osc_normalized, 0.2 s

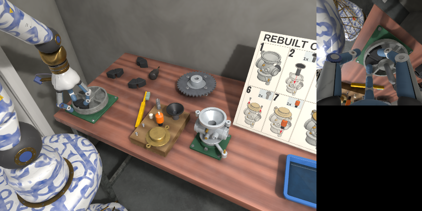R 272 188 63, 1 0 -100, 94 35 1, 46, tips 0 -32 146, 27 15 146, -26 16 147. Base. Camera 113 -520 633, 42 58 -69, 74 -66 -10

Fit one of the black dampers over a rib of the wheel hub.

[0.008, 0.009, 0.151, 0.046, -0.052, -0.007, 0.13, 0.000, -0.012, 0.000, 0.016, 0.011, 0.002, -0.014, 0.008, 0.001, 0.000, 0.000, 0.000]
